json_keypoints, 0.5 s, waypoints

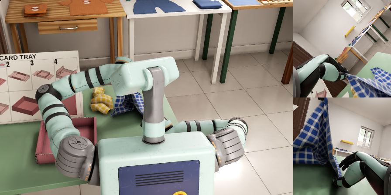R 565 -58 23, 61 42 -67, 79 -39 47, 29, tips 13 18 104, 18 60 105, 3 61 105. L 599 43 232, 43 0 -90, -90 -1 -43, 0, tips 12 -38 104, 21 -39 105, 3 -38 105. Base. Camera -636 157 972, 81 -14 -57, -16 -99 3
{"right": {"points": [491.7, -107.8, 103.4, 545.4, -48.1, 10.9, 584.4, -67.4, 34.3], "thumb": [12.7, 18.1, 104.1], "index": [17.7, 59.7, 105.3], "middle": [3.4, 60.5, 105.2]}, "left": {"points": [547.5, 42.7, 340.2, 589.9, 42.8, 227.5, 608.0, 43.0, 236.1], "thumb": [11.8, -38.2, 103.9], "index": [20.6, -39.2, 104.6], "middle": [3.4, -37.8, 104.5]}, "base": [0.0, 0.0, 0.000]}

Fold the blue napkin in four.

{"right": {"points": [491.7, -107.7, 103.5, 551.6, -51.1, 14.6, 578.2, -64.3, 30.5], "thumb": [12.8, 24.7, 104.1], "index": [17.7, 49.8, 105.3], "middle": [3.4, 50.6, 105.2]}, "left": {"points": [547.3, 42.3, 340.3, 589.8, 42.3, 227.6, 607.8, 42.5, 236.2], "thumb": [14.0, -51.3, 98.5], "index": [16.3, -30.0, 100.6], "middle": [3.9, -34.0, 102.3]}, "base": [-0.1, -0.1, 0.000]}
